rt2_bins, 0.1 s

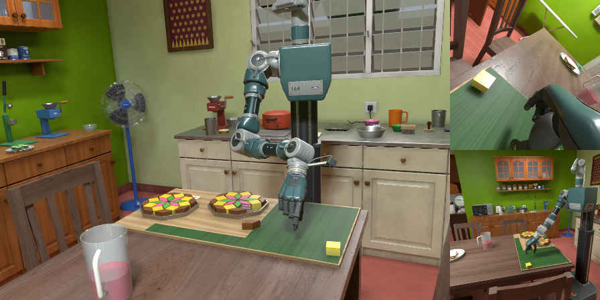R 578 17 822, 4 -2 -100, 99 -11 4, 37, tips 15 11 124, 15 82 126, 6 44 74, -9 40 66, -22 39 59. Base. Camera 1658 109 1302, -94 -27 -22, -26 96 -6

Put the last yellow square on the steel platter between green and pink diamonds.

0 138 144 127 129 130 130 156 128 128 128 128 128 128 128 128 128 128 128 128 128 128 128 128 128 128
